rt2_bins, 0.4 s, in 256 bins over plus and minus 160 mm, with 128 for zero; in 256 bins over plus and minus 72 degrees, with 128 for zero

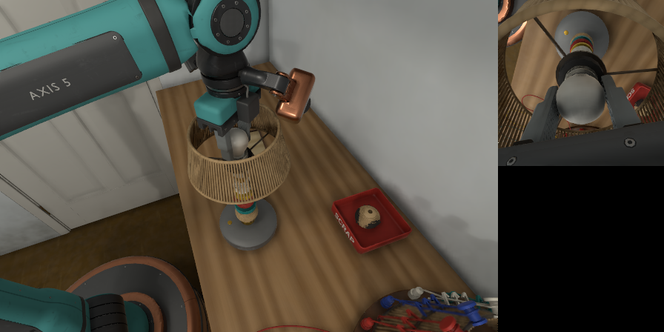R 509 161 1104, -1 0 -100, 63 77 -1, 45. Camera 518 -183 1441, 2 65 -76, 99 -12 -7

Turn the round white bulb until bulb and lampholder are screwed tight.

0 128 128 128 128 128 43 162
